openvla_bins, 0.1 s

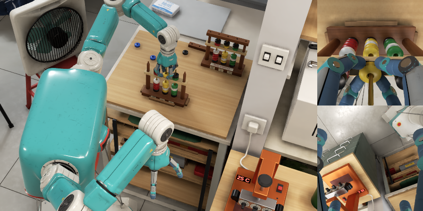R -11 194 1351, -2 65 76, 6 -76 65, 126, tips 0 -73 123, 72 0 123, 0 72 123, -72 0 123. L 32 -137 2019, -3 64 77, 91 -29 28, 24, tips 0 17 123, 17 0 123, 0 -20 122, -20 0 123. Base. Camera 2349, 3 -65 -76

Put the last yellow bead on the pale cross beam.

128 128 128 128 128 128 255 128 128 128 128 128 128 128 128 128 128 128 128 128 128 128 128 128 128 57 128 129 128 129 128 128 128 127 128 127 128 128 128 128 128
